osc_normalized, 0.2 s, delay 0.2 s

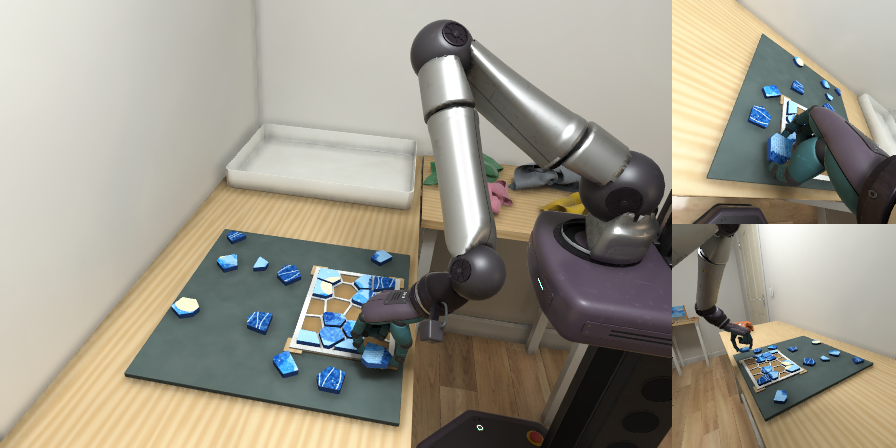R 400 176 67, 2 -1 -100, 96 -26 2, 27, tips 15 17 124, 15 75 126, 6 43 68, -10 40 61, -22 40 55. Base. Camera 401 736 659, 12 -84 -53, -98 -18 5

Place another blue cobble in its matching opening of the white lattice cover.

[0.098, -0.271, -0.021, 0.001, 0.001, -0.073, 0.74, 0.000, 0.000, 0.000, 0.000, 0.000, 0.000, 0.000, 0.000, 0.000, 0.000, 0.000, 0.000, 0.000, 0.000, 0.000, 0.000, 0.000, 0.000]
